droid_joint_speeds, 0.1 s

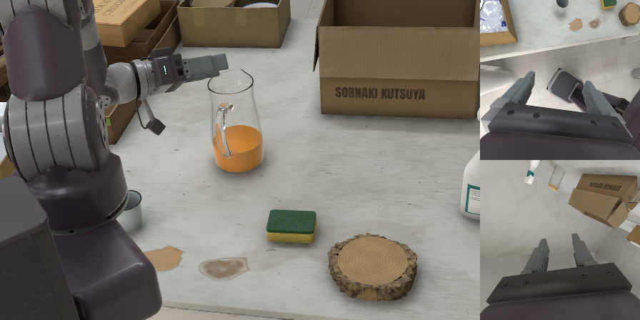R joints 25 36 60 61 78 -78 -60, 373 -570 362, -17 -98 -11, 79 -7 -61, 46. L joints -19 2 33 118 58 27 80, 340 2 387, 6 -43 -90, -92 -38 12, 94. Torso joints 881. Camera -682 -26 993, 72 -39 -58, -53 -84 -10

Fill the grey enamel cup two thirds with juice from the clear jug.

[-0.09, 0.19, -0.29, -0.35, 0.54, 0.12, 0.09, 0.51, 0.00, -0.01, 0.00, 0.00, 0.00, 0.00, 0.00, 0.00, 0.000]
